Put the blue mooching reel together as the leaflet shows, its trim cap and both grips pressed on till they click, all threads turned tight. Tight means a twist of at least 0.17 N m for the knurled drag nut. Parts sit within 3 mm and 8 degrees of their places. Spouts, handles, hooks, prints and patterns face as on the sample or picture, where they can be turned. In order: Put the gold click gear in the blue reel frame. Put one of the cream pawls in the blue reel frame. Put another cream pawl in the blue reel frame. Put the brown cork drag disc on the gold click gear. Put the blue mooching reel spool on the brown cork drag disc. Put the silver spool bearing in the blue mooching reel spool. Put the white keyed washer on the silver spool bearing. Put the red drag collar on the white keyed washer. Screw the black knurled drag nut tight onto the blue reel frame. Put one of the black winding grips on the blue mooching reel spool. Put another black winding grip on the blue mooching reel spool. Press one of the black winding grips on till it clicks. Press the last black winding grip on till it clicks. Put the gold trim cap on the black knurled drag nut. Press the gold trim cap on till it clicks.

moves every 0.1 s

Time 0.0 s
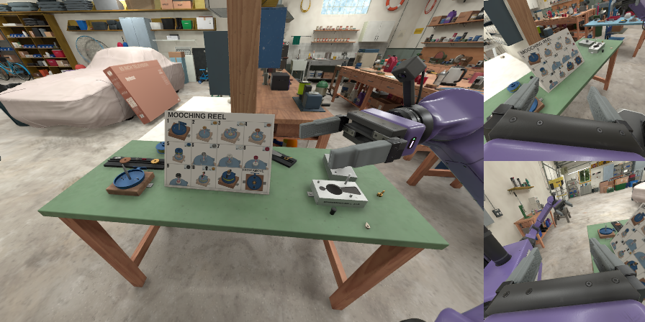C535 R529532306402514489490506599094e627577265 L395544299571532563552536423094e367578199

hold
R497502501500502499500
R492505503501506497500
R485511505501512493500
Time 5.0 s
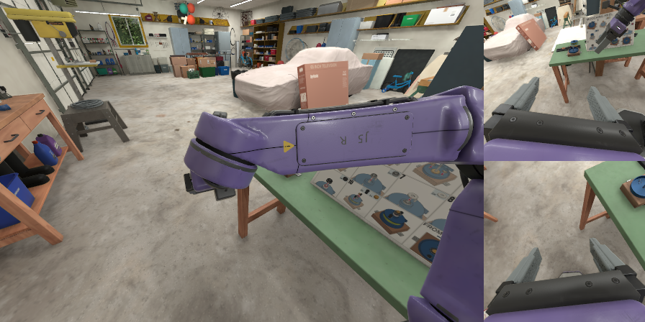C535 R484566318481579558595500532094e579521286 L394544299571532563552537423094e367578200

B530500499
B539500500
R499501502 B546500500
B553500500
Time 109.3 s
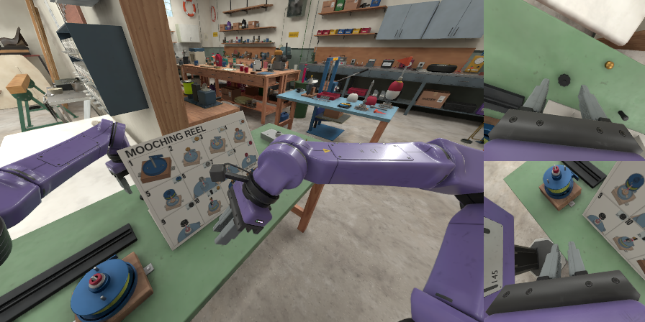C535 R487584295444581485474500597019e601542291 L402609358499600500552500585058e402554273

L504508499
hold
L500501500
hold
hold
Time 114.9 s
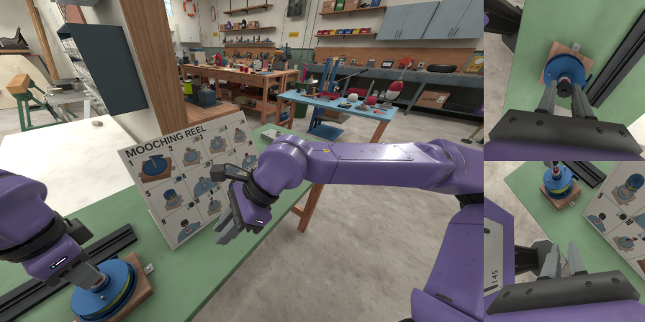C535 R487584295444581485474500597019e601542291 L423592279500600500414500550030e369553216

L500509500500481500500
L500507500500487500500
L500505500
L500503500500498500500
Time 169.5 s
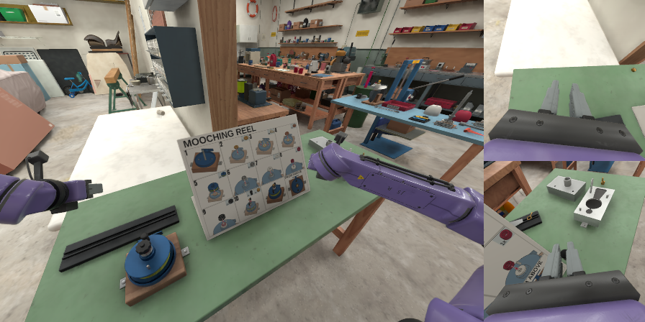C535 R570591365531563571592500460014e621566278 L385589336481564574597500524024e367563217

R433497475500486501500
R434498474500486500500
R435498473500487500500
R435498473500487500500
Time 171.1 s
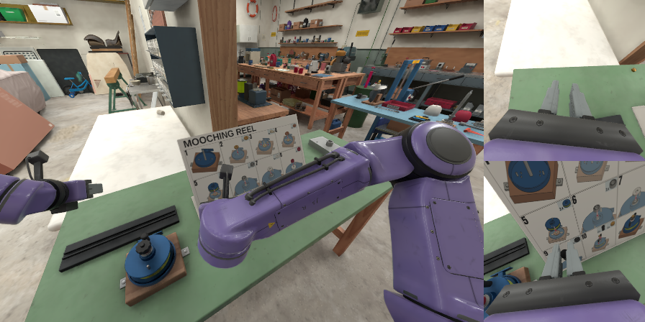C535 R482589321483563576597500522014e570536303 L385589336481564574597500524024e367563217

R442501458500486501500
R443501457499487501500
R444501455499487500500
R446502454499487500500
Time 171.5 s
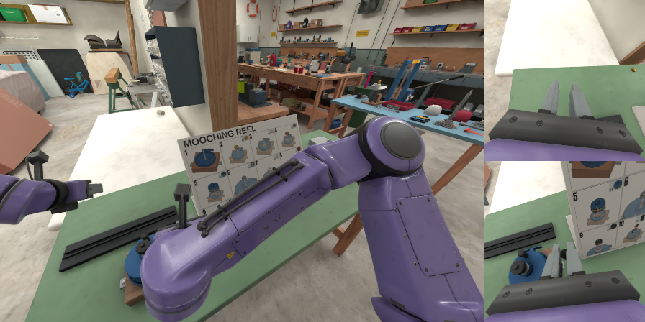C535 R462589306471563572593500537014e551534303 L385589336481564574597500524024e367563217

R451502456500488501500
R458503461500489501500
R468503469500492501500
R477504478500494501500
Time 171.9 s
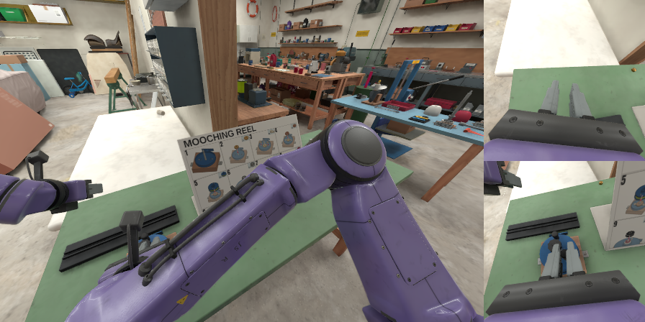C535 R447590292462563568587500549014e536534299 L385589336481564574597500524024e367563217

R487504487
R494504494500498500500
R499503498
hold
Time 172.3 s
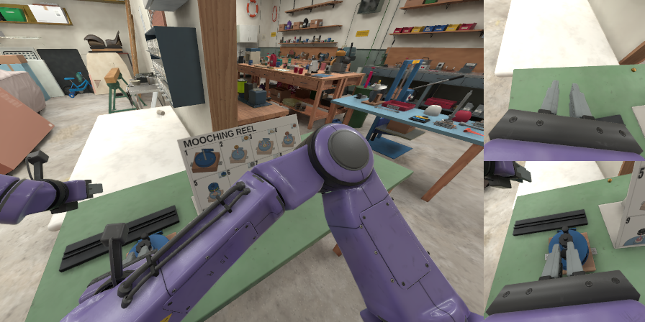C535 R444592289460563567586500552014e532535298 L385589336481564574597500524024e367563217

hold
hold
R501502501
R502504501499500500500
R502506501
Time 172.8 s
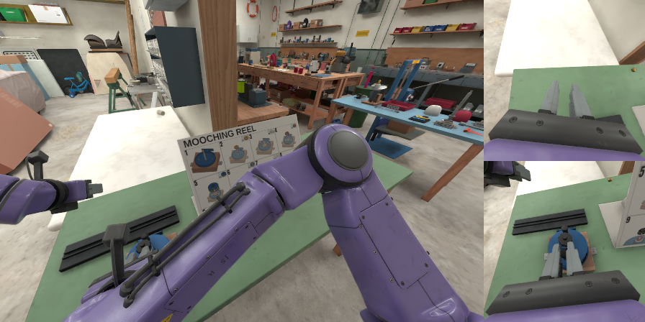C535 R444592289460563567586500552014e532535299 L385589336481564574597500524024e367563217

R502507500
R501508500
R500508500
R500509500
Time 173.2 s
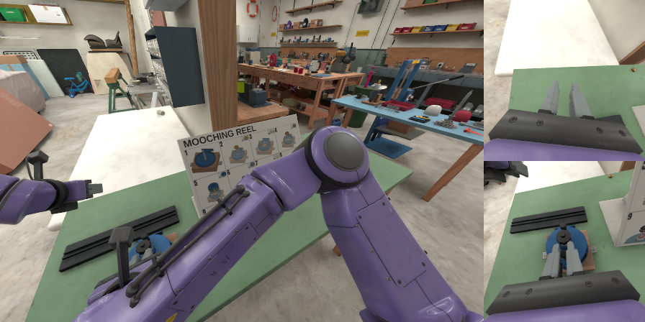C535 R445595289460563566586500552014e532536299 L385589336481564574597500524024e367563217

R500510500
R500509500
R500506500
hold
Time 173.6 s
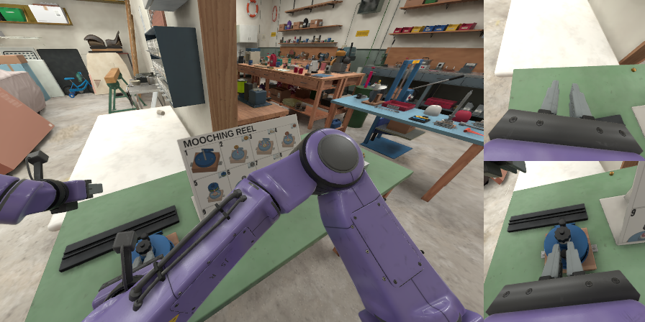C535 R444598289460563566586500552014e531538300 L385589336481564574597500524024e367563217

hold
R501501500500500500510
hold
hold
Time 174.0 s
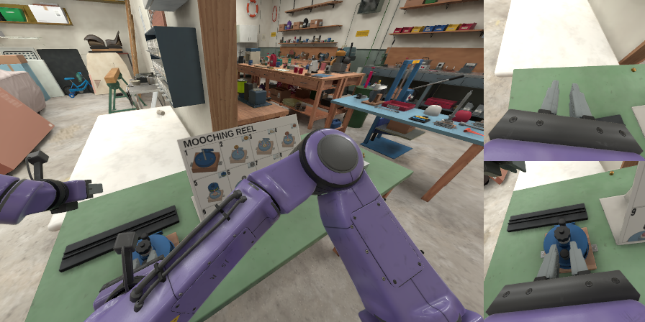C535 R445598289460563566586500552024e531538300 L385589336481564574597500524024e367563217

hold
R500499500498500499500
R500498500491500495500
R500496499483500490500
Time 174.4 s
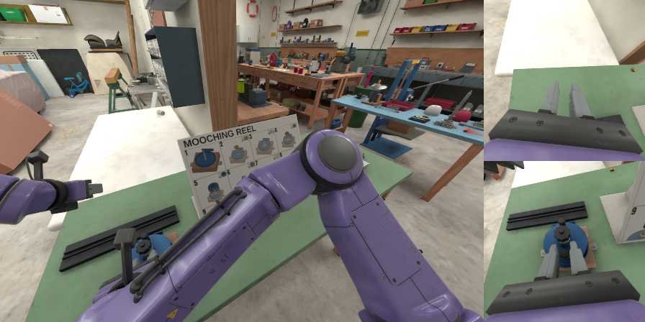C535 R445598289461566564586500552024e532538300 L385589336481564574597500524024e367563217

R501494499474500484500
R501493498468500481500
R502492497464500479500
R502493496464500479500
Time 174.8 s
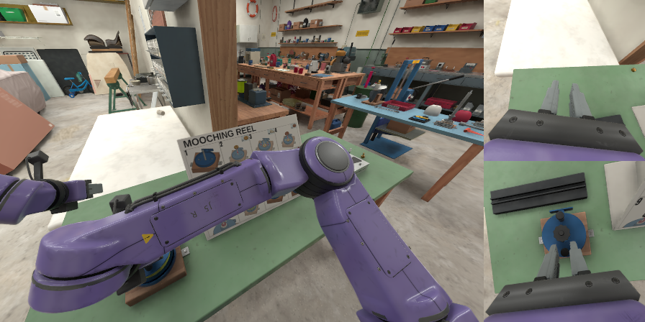C535 R445596288481593531586500551024e533544304 L385589336481564574597500524024e367563217

R502495496467499480500
R502498495471499483476
R502501497481500489500
R501503498
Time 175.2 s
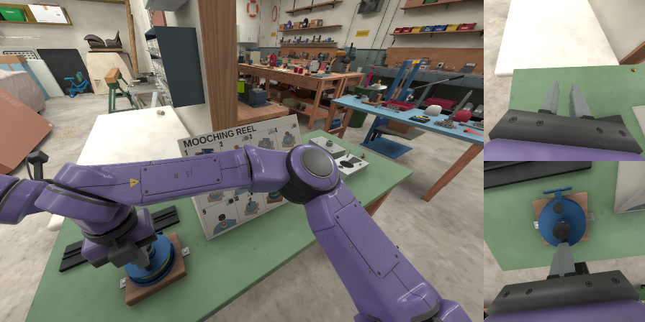C535 R446595287499600500586501552000e528548304 L385589336481564574597500524024e367563217

R501505500498500498500
R501506500
R500506500
R500505500
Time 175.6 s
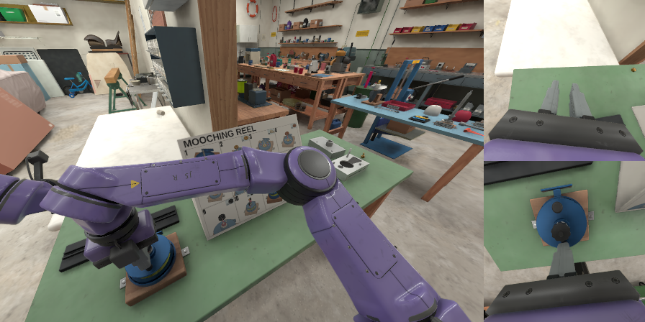C535 R446597287500600500586500552000e527549305 L385589336481564574597500524024e367563217

R500504500
hold
R500504501
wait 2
R500509501
R500513501
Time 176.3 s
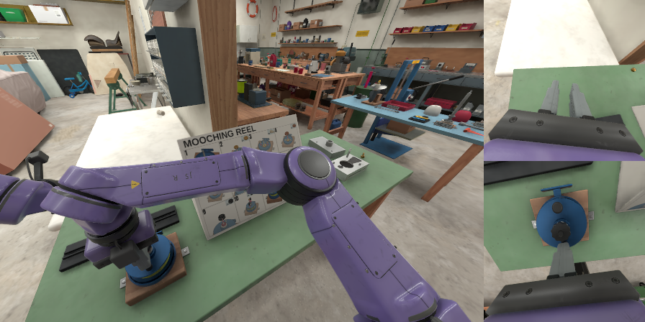C535 R446597287500600500586500552000e527549305 L385589336481564574597500524024e367563217

R500517501
R500520501
R500521501
R500521501
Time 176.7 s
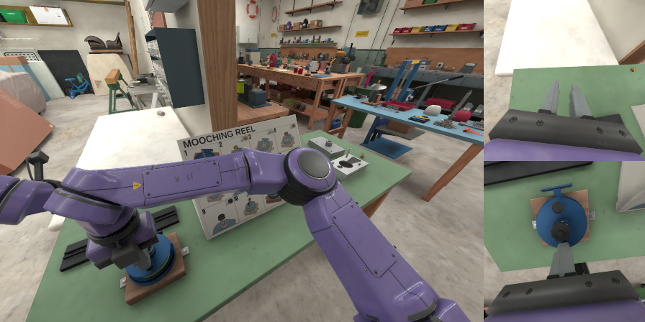C535 R445598287498600500586501551000e527550306 L385589337481564575597500524024e366563218

hold
hold
R498501502500500500510
R498501502500500500505 L498502502
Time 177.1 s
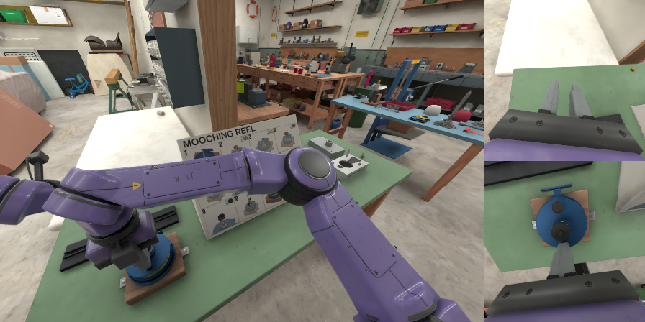C535 R445597287498600501586501551000e527549306 L385589336481564575597500524024e366563218

hold
L500500501
R500502501500500500500
hold
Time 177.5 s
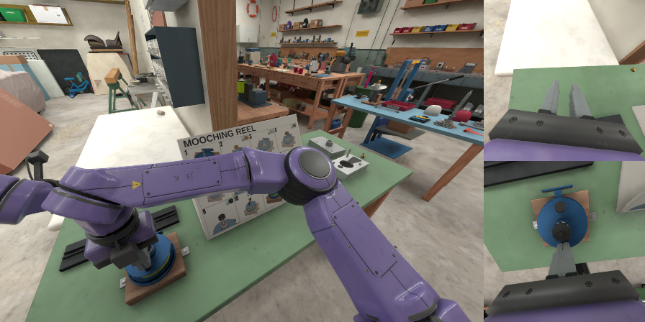C535 R445597287498600500586501551000e528549305 L385589336481564574597500524024e367563217

R501502502500500499500
R501501502500500498500
R501500502
R500497501
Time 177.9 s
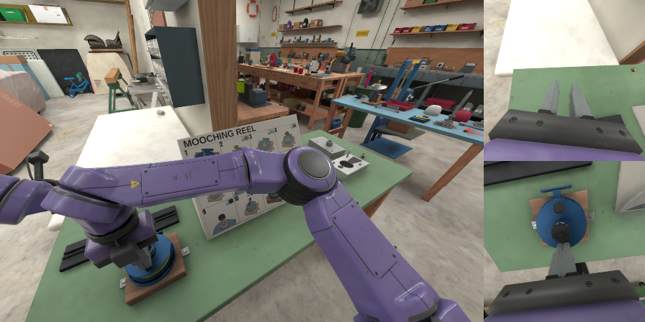C535 R446597287500600500586500551000e527549305 L385589336481564574597500524024e367563217

R500492501
R499487503
R496484509
R490485518
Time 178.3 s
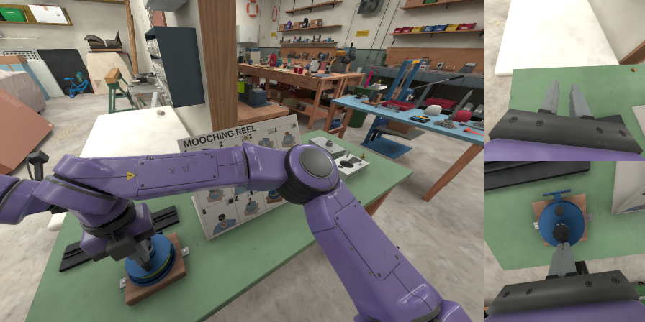C535 R445593289500600500586500551000e527547304 L385589336481564574597500524024e367563217

R484489529
R480496535
R481503534
R485509527
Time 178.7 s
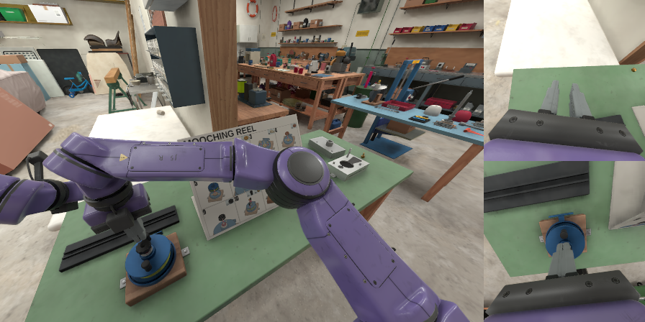C535 R439591300501600500586500551000e522546300 L385590336481564574597500524024e367563217

R491513517
R496513508
R499510502
R500507500
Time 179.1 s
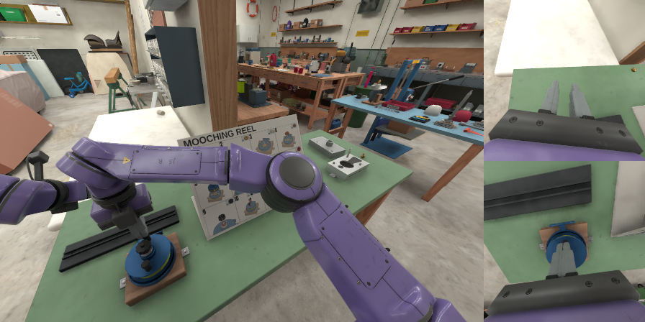C535 R437596303500600500586500551000e520549300 L385590336481564574597500524024e367563217

R500507500
R500507500
R500507500
R500505500
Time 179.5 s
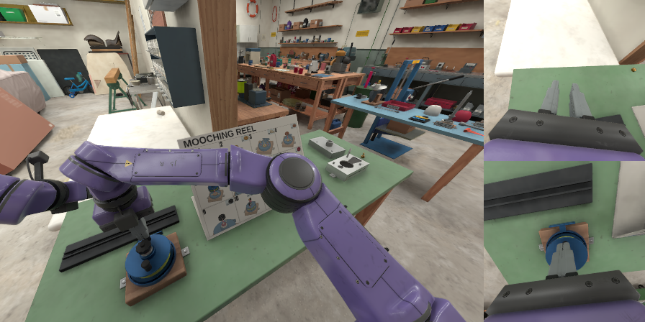C535 R437597303500600500586500551000e520550301 L385590336481564574597500524024e367563217

R500506500
hold
hold
R500511500
R500515500
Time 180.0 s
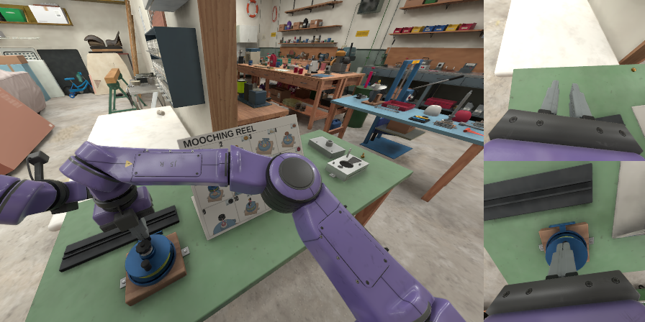C535 R437597304500600500586500551000e520550301 L385590336481564574597500524024e367563217

R500519500
R500522500
R500523500499499499500
R500524500
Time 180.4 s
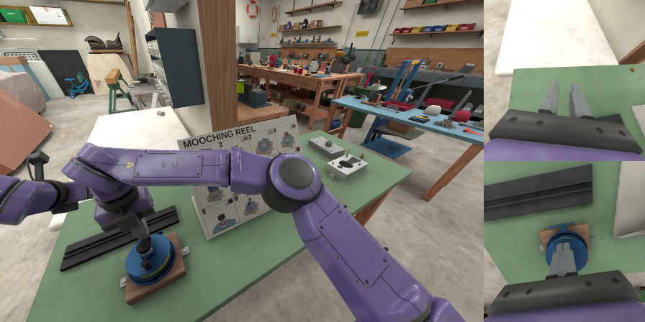C535 R436598304499600501586501551000e520551302 L385589337481564575597500524024e366563218

hold
hold
R500517500
R498502503500500500500 L498503503
hold
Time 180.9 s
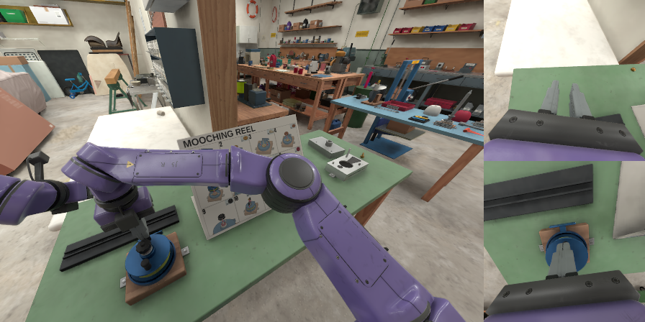C535 R436597304499600501586500552000e520550302 L385590336481564574597500524024e366563218

L499501502
hold
hold
R500496502500500500500 L504502505500501500526
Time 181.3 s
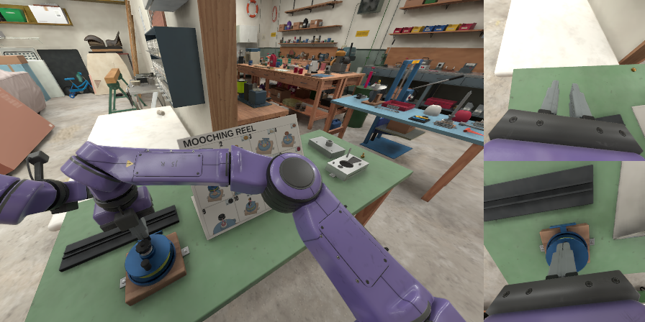C535 R436597304499600501586501551000e520550302 L385589336481564574597500524024e367563217

R501489501 L510504510500503500500
R505479500 L519506517500504500500
R513473497 L526506523501506500500
R530474494 L535508530501508500500
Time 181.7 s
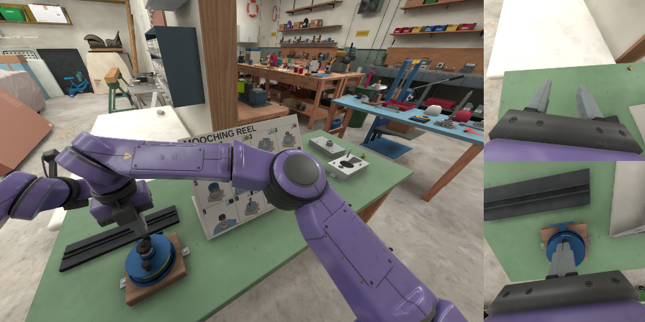C535 R438591304499600501586501551000e522547301 L391591341484564575598500520050e368559222

R544480492 L541509537502510500500
R555488490 L546511541502511500500
R559493490 L548511542502511500500
R560497488 L548511541502512500500
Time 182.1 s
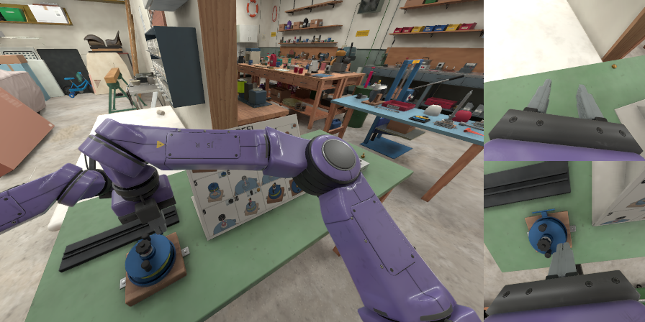C535 R452586301498600501586501551000e538543306 L403594353493563577600500510050e373554236

R560498488 L547511541502512500500
R560499488 L546511541502512500500
R559500488 L546511542502511500500
R555500489 L547511542502511500500
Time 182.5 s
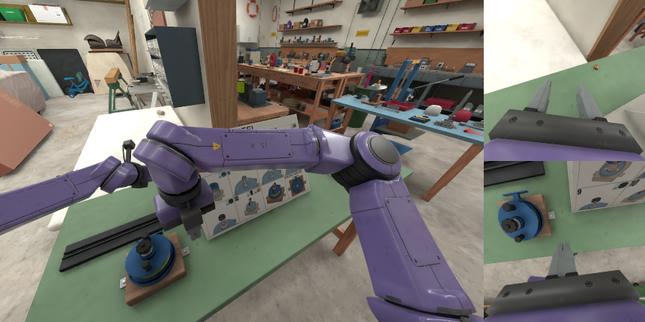C535 R473585297498600501586501551000e558544309 L419598367503562579600500496050e381553252

R548500490 L547512541502511500500
R537500493 L546512541502511500500
R526501495 L544513540503511499500
R516501496 L540513537502510499500
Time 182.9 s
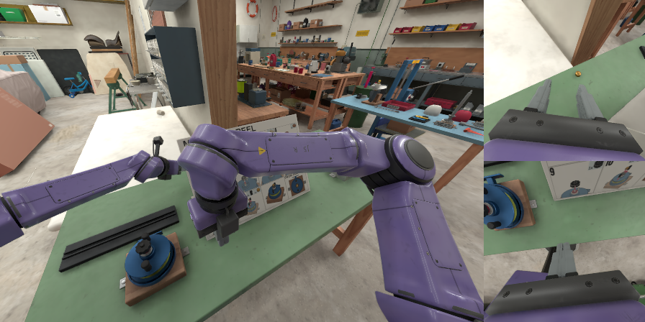C535 R488585294498600501586501552000e571545308 L436602382514560579598500483050e391556267

R509500497 L534513533502508499500
L524512525502506500500
L516511518
R500500500 L507508511
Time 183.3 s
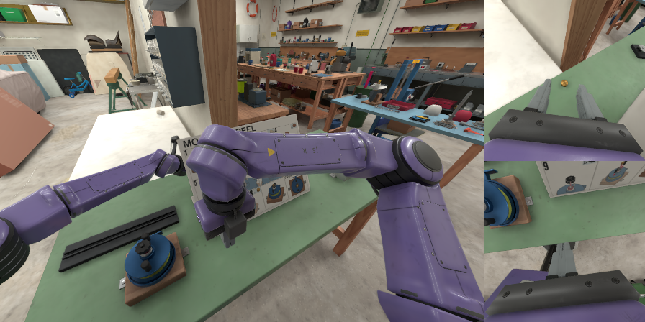C535 R492585293499600501586501552000e573545308 L448608393522559578596500473050e400562275

L503505506
hold
hold
hold
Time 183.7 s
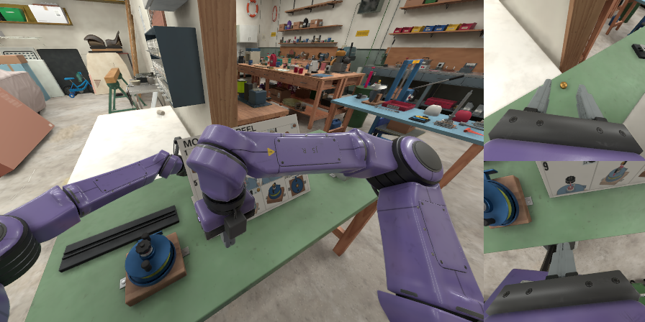C535 R492585293499600501586501552000e573545308 L449609395522558578596500473050e402563276

L501504504500500500480
L503509509
L505516515
L506519519
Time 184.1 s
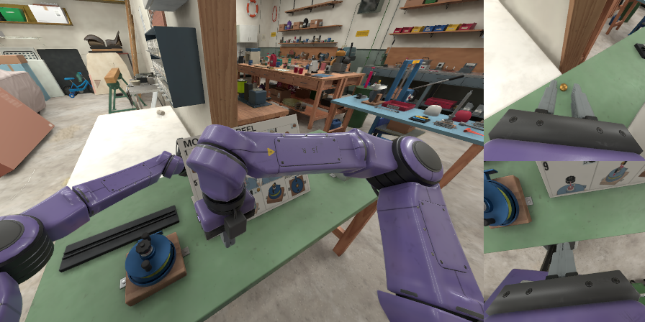C535 R492585293499600501586501551000e573545308 L450612398522558578596500473030e404566278

L506519518
L505516515
L504511510
L502508507
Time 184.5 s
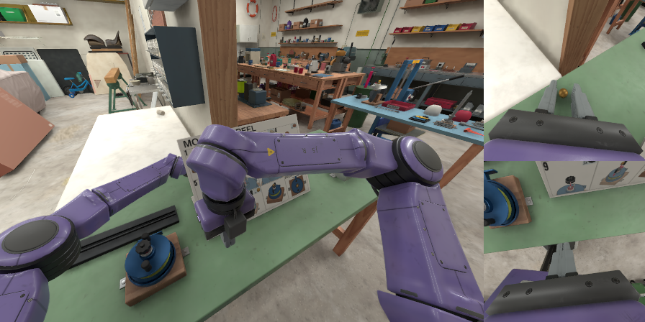C535 R492585293499600501586501552000e573545308 L452618403522558578596500473030e411571282

L501505504500500500500
L501503502
hold
hold
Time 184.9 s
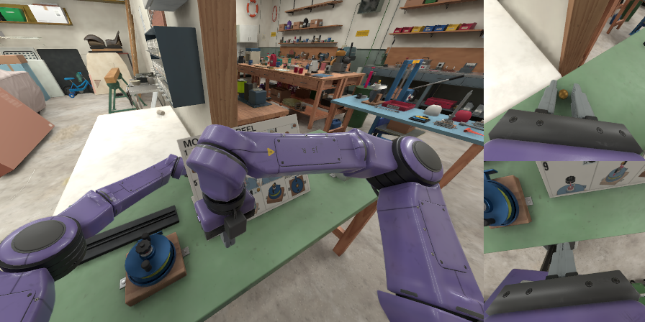C535 R492585293499600501586501552000e573545308 L452619404522558578596500473030e412573283

L500500500500500500481
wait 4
L500500500500500500493
hold
hold
L500493499
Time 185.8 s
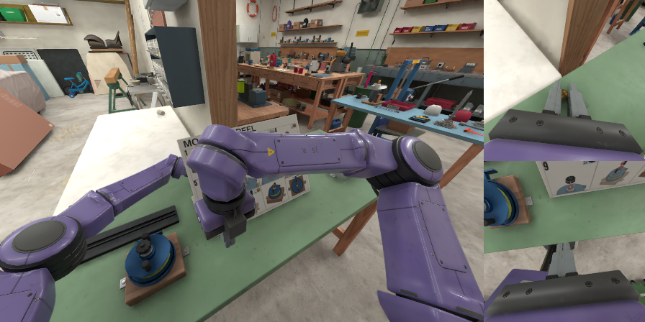C535 R492585293499600501586501552000e573545308 L452619404522558578596500473017e412573283

L500485498500501500500
L499474491500503500500
L498468482500505500500
L496463467500509500500
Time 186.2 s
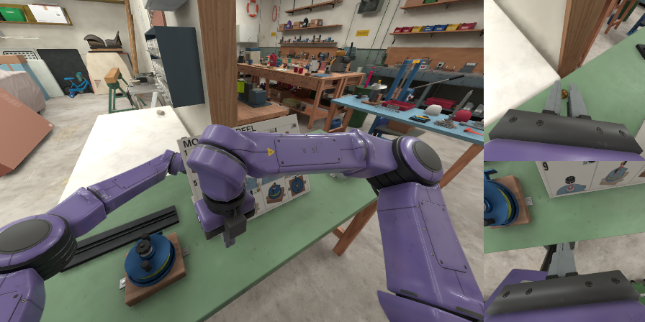C535 R492585293499600501586501552000e573545308 L451612401524558577595500470017e408569281

L495462454500513500500
L494464444500517500500
L494467439500518500500
L494471436499519500500
